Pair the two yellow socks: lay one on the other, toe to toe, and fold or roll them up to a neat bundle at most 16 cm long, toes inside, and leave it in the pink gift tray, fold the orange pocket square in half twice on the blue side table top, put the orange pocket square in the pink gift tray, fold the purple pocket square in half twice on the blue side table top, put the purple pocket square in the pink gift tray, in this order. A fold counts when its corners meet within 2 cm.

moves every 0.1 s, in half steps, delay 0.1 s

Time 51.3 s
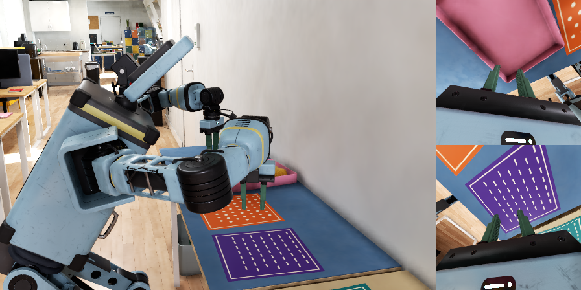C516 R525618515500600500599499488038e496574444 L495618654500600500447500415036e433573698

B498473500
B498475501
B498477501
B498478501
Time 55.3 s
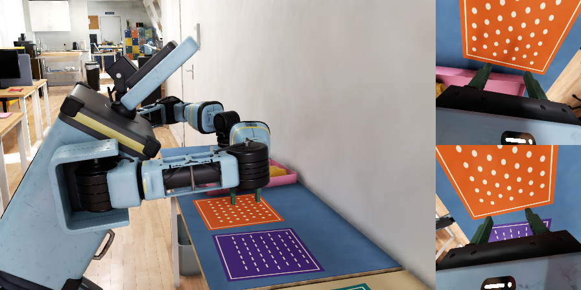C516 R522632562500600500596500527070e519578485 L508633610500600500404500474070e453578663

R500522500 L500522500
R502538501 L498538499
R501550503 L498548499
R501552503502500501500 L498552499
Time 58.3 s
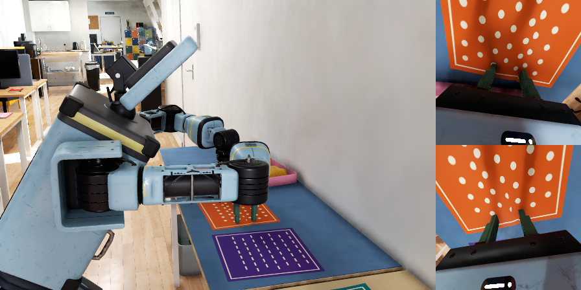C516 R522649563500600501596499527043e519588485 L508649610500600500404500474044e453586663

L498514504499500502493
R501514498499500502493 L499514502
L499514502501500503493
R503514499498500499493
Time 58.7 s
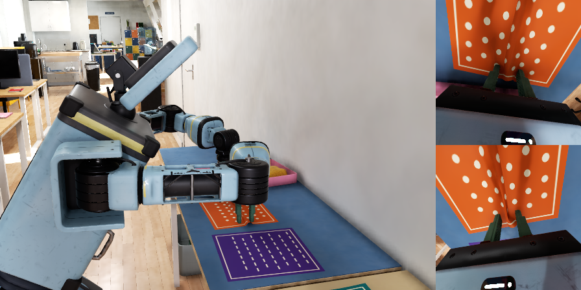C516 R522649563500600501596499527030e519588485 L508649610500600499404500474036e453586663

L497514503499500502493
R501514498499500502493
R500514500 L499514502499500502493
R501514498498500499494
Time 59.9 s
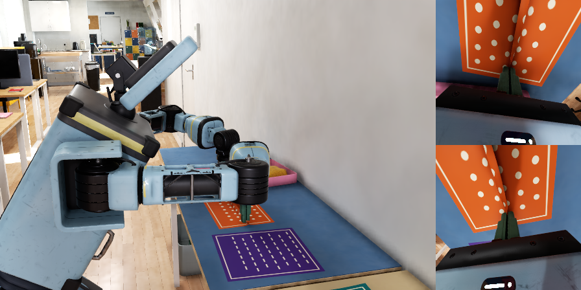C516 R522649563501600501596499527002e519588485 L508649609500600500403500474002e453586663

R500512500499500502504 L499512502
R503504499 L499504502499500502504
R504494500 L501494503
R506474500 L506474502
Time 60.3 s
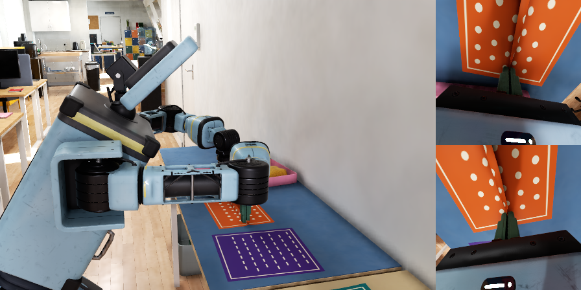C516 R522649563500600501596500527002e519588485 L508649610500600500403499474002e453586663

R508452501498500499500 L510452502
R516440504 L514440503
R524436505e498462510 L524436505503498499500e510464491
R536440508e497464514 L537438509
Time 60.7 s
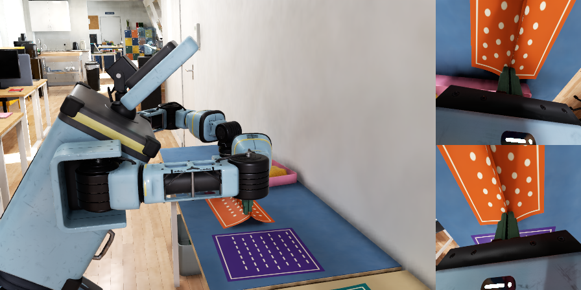C516 R524640563500600500596500527002e519584486 L510640610499600499403499474002e454583663

R550446510e495470517 L547444511501500498500
R562452512501500498500e494478526 L559452513
R569454515e490474530 L569456515502500496500
R572458514500500496500 L574460515
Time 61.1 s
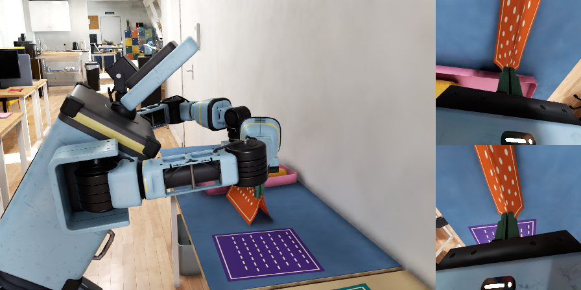C516 R536626566500600500596499527002e517575491 L522627613500600500404500473002e460576657

R570464513500500496500 L572462514502500496500
R556476512502500494500 L556476512502500494500
R538490507503500493500 L537490509503500493500
R513510501501500492500 L513510501504500491500
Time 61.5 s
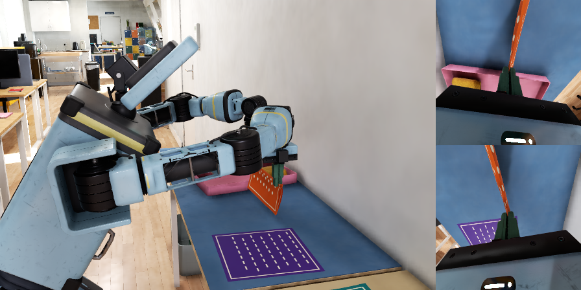C516 R548620568503600501596497527002e515573498 L534620615503600501404503474002e466574652

R491528494502500490500 L491526494504500491500
R471538491503500488500 L471538491503500488500
R458538487505500487500 L458538487503500488500
R448534483506500485500 L446534484503500486500e463508532
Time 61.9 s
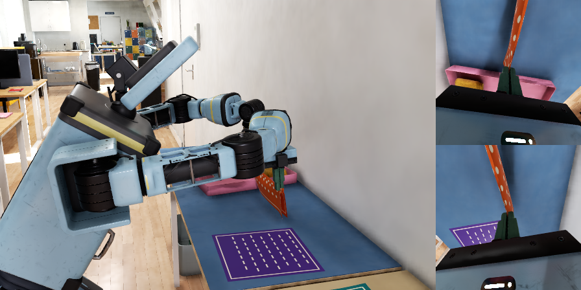C516 R548624567510599503596489527002e517575493 L534625614510599503404511474002e464576655

R445530482504500484500e509500456 L442530483504500484500
R445528482504500484500e506500464 L442528483504500484500
R446530484504500484500e505502467 L444530484504500484500
R448536483504500484500e504510480 L448536483504500484500
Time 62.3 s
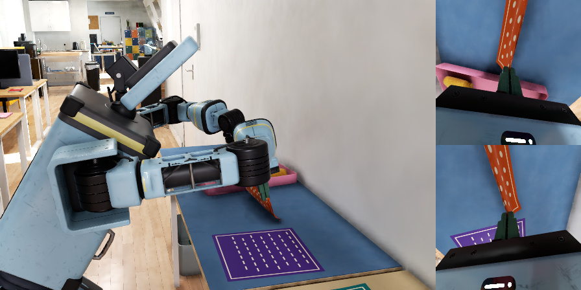C516 R535632563524597507593475526002e519576482 L520632611523597507406524474002e453578663

R452536485503500486500e502506484 L452536485503500486500
R456534486505500487500e502512490 L456534486505500487500
R457532489505500489500e502514496 L458534487505500489500
R460530488502500490500e501510498 L460530488504500491500
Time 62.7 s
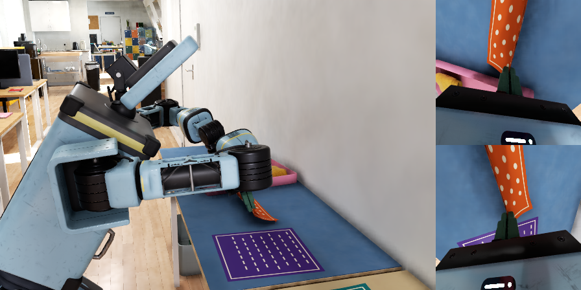C516 R525639561533594510591466525002e519578479 L511639608533594510409534475002e450581665

R463524489501500492500 L463524489501500492500
R469522492502500494500 L468522489500500494500
R475518492502500496500 L473520491502500496500
R483512495 L483512495
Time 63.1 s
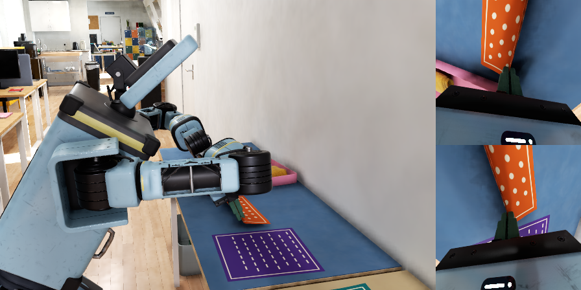C516 R517645558538592511588460524002e520580479 L503645605538592511412540476002e447584667

R486508497499500497500 L488508497501500498500
R494504498
hold
hold
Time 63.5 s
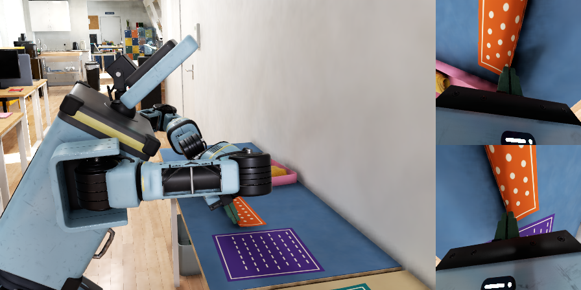C516 R515646557540591511588458524002e519581480 L500647605540591512412542476002e446586667

R500500500
R500500500502500501522 L500500500500500500522
R498494499500500504500 L498496499500500506500
R494490498497500512500 L494490498497500512500
R494482493494500519500 L495482496494498519500
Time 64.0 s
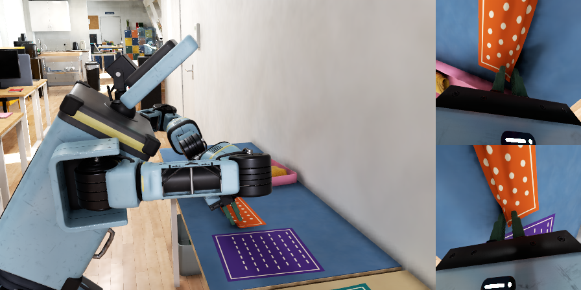C516 R514646557539592512588460524022e520581480 L500646604538592512412540476022e447585667

R495476485492500525500 L494476493490492524500
R503470467493500527500 L498472488488482525500
R510470448494502526500 L505474483488470523500
R520472424494504519500e499486422 L514480477489456517500
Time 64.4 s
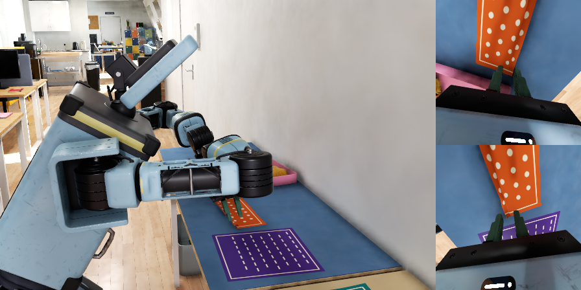C516 R514641554523597507594476526024e520580475 L499642603522597508408523468024e449582666

R530476406497504514500e494484405 L519488473492446510500
R534476395497504512500 L522490472493440506500
R535476393496504509500 L525490471492436503500e538494470
R537478392496504509500 L525490471492436503500e536492469
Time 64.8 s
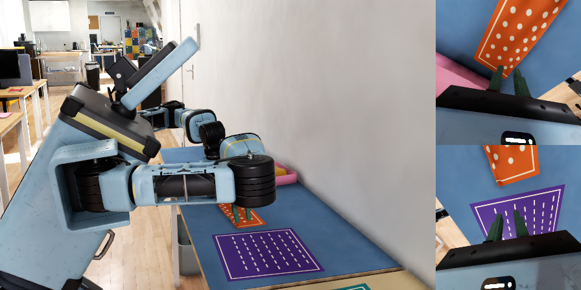C516 R519635535511599504597488523024e518577455 L503638598511599507426512434024e457582660

R537478392496504509500 L524492473494436504500e533494472
R537478392497506507500 L527492472494436504500e530494473
R536478396497506507500 L527490472492436503500
R532480405497504507500 L525490471492436503500
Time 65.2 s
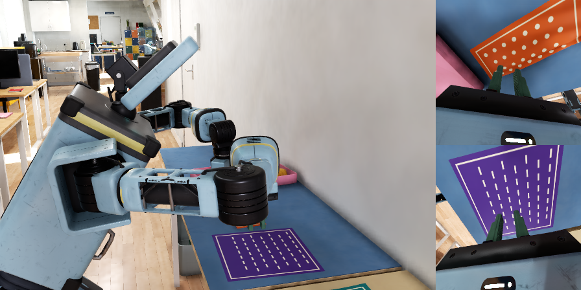C516 R528630511505600502598495520024e511576434 L508636591505600505465507407024e465580654

R526484420497502507500 L524492473494438504500
R520488441498502506500 L521492474495444502500
R512494464 L519492480495452502500
R507496483 L512496486495464502500
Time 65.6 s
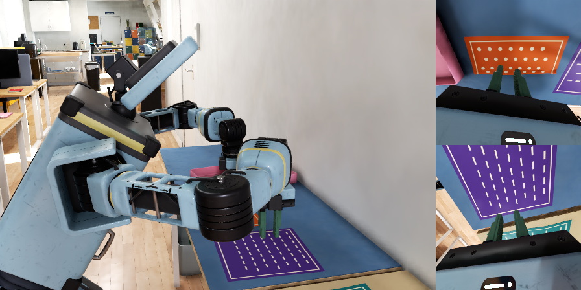C516 R534627494500600501598500518024e504577422 L513634585501600502510502401024e470580649

L508498490497478501500
L504500495500490500500
hold
hold
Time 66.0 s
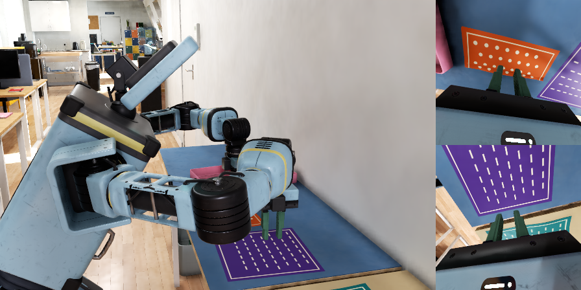C516 R534626492500600501598500518024e503577421 L515633583500600500529500404024e472581647

L499508502498500499540
L499520502498498499540
L500536500500494500540e499512502
L501548498500494500540e500516500
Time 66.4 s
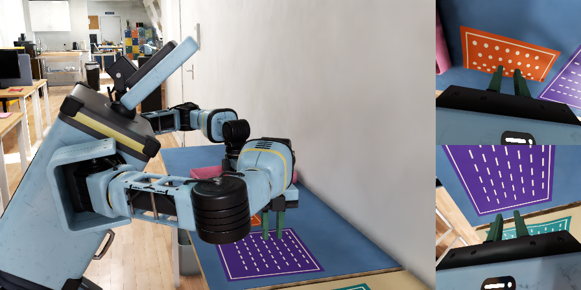C516 R534626492500600500598500518024e503577421 L515636583500600499530499405024e472583647

L500550500500494500540
L500546500500494500540
L500536500501496498530
L500524500
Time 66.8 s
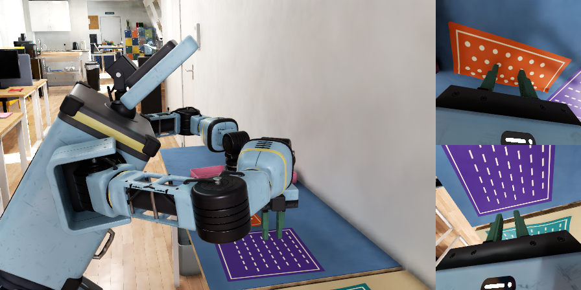C516 R534626492500600500598500518024e503577421 L515646583500600500534500406049e472586647

L500514500
L500510500
hold
hold
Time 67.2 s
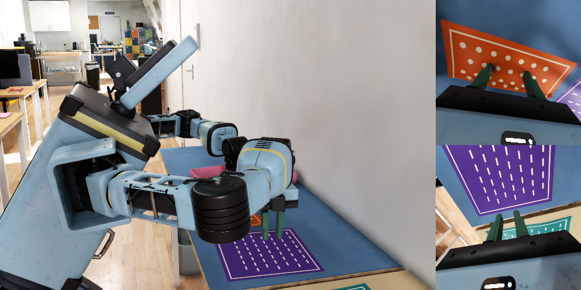C516 R534626492500600500598500518024e503577421 L515649583501600500534500406065e472588647

L500506500
L500510500
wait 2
L500512500499500502500
hold
L497512501
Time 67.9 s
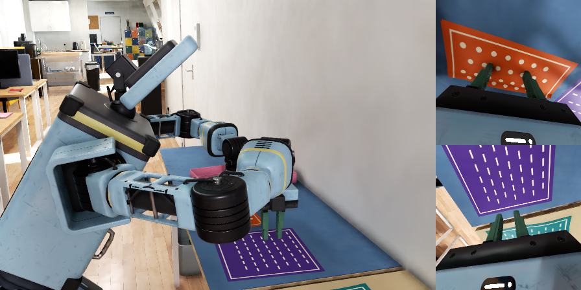C516 R534626492500600500598500518024e503577421 L515649583500600501535500406065e472588646

hold
hold
L497512501502500501493
hold
L497512501499500502493
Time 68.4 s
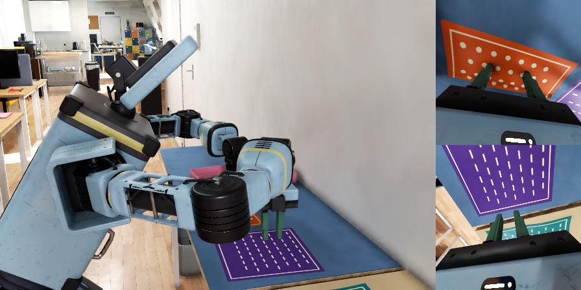C516 R534626492500600500598500518024e503577421 L515649583500600501535501406058e472588646

hold
L497512501502500501493
hold
L497512501499502502493
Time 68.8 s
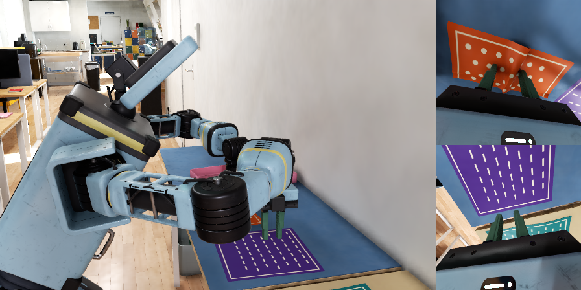C516 R534626492500600500598500518024e503577421 L515649583501600501535501406046e472588646

hold
L497512501501500503493
hold
L499512502500500500493
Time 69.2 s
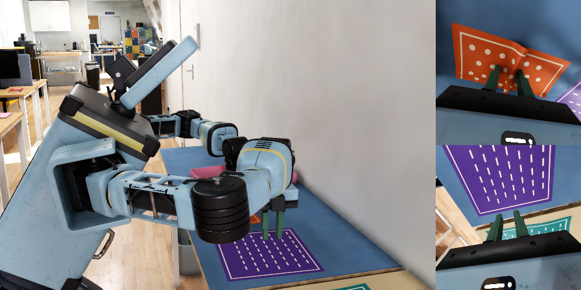C516 R534626492500600500598500518024e503577421 L515649583500600501535501406033e472588646

hold
L497512501502500501493
hold
L497512501499500502493
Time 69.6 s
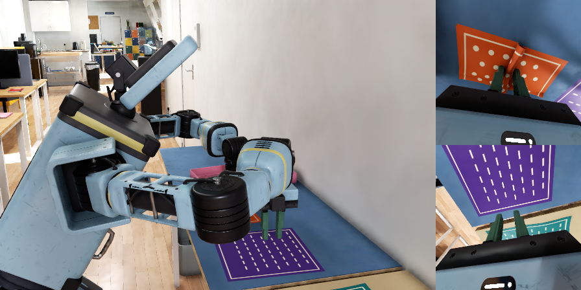C516 R534626492500600500598500518024e503577421 L515649583500600501535501406019e472588646

L499512502
L499512502501500503495
L497512501
L497512501500500500497
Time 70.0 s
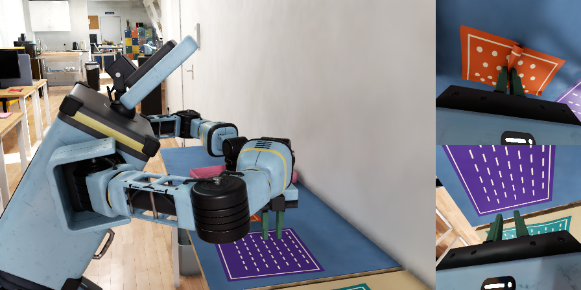C516 R534626492500600500598500518024e503577421 L515649583500600500535500406007e472588646

L499512502
hold
hold
L500504500501502503497
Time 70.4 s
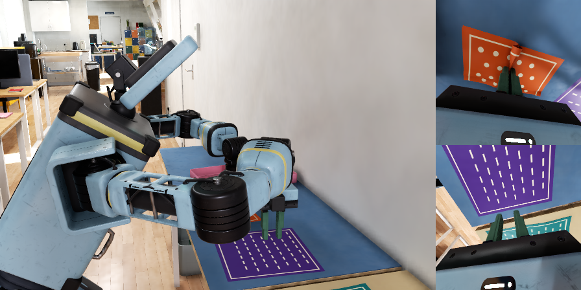C516 R534626492500600500598500518024e503577421 L515649583500600500535500406002e472588646

L501492498
L500470494
L502450490500500500504
L506438481
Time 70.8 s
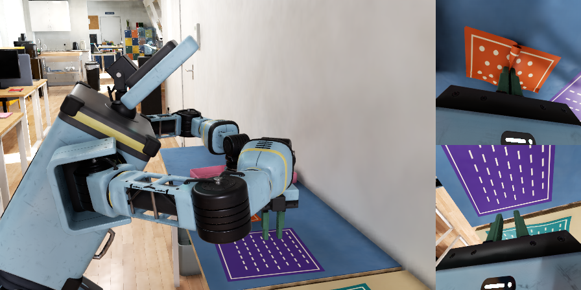C516 R534626492500600500598500518024e503577421 L516643582499600501534501406002e473586645

L511434472498500499500
L517438457
L520446446496500500500e528466457
L523454432496500500500
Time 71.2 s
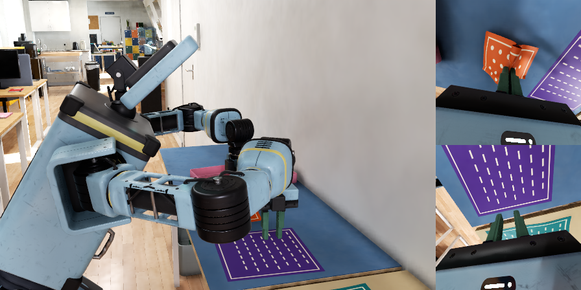C516 R534626492500600500598500518024e503577421 L519630573500600499534499406002e477579639

L528458425494500498500
L529460423494500498500
L528464425494500498500
L523474438493500497500
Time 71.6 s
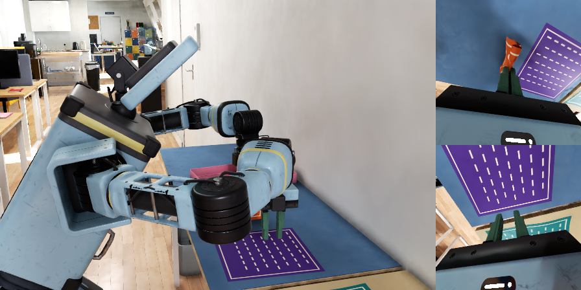C516 R534626492500600500598500518024e503577421 L524622559500600496534496406002e483576629

L516488455491500494500
L508508480487500495500
L499524502483500493500
L491534527480500492500
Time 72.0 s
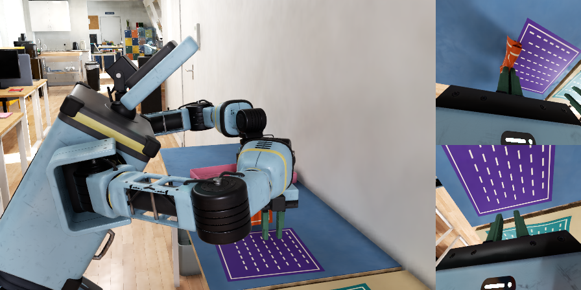C516 R534626492500600500598500518024e503577421 L527621551503599488534488407002e485576622

L485538542478500491500e463536580
L482536551473500491500
L477532556471500491500
L479530556471500491500
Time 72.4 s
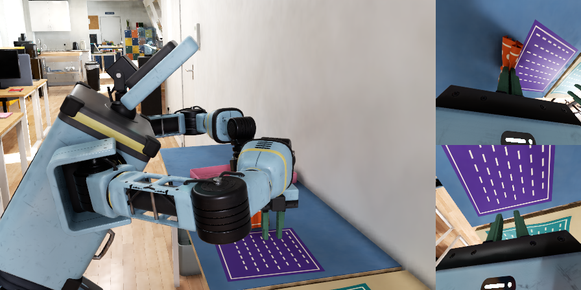C516 R534626492500600501598500518024e503577421 L524629560510595471532469411002e478584638

L480530554471500491500
L482534551472500489500
L482536549474500489500
L483536547475500492500
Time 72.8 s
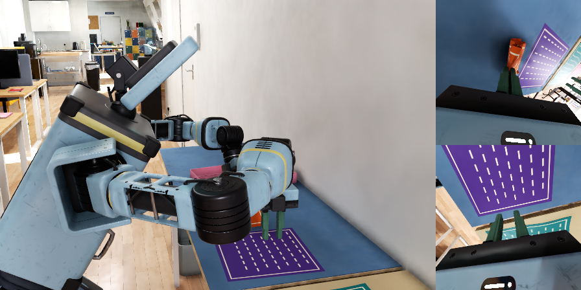C516 R534626492500600501598500518024e503577421 L519636571517586452529449419002e462595655

L485534543477500493500
L483530541481500492500e439518533
L485526537485500494500
L489522532489500495500
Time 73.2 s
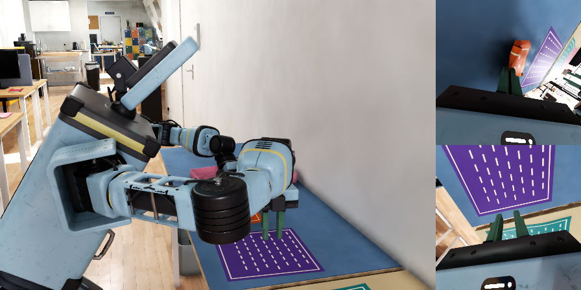C516 R534626492500600500598500518024e503577421 L516642581522576439526435428002e447602665

L491518527491500496500
L492512519494500498500
L495508513496500498500
hold
